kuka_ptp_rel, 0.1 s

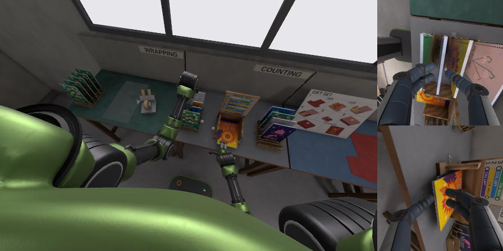R joints -22 -23 108 -7 -69 23, 439 -137 841, 84 0 -54, 54 0 84, 21, tips 0 -20 145, 12 18 146, -12 18 146. L joints -11 21 101 -7 -90 -169, 595 133 1029, -12 -1 -99, 99 4 -12, 19, tips 0 19 146, 12 -18 147, -12 -18 147. Torso joints 706. Base. Camera 95 16 1693, 45 12 -88, 25 -97 0

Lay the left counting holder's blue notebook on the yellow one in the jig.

R: PTP_REL {A1 0.42, A2 0.87, A3 -0.51, A4 0.14, A5 -0.32, A6 -0.48}
R: GRIP(21.6)
L: PTP_REL {A1 -0.03, A2 -0.43, A3 -0.43, A4 -0.02, A5 0.85, A6 0.12}
L: GRIP(10.0)
L: SET_thumb({thumb_x 0.0, thumb_y -3.4, thumb_z 0.0})
L: SET_index({index_x 0.0, index_y 3.0, index_z 0.1})
L: SET_middle({middle_x 0.0, middle_y 2.4, middle_z 0.0})
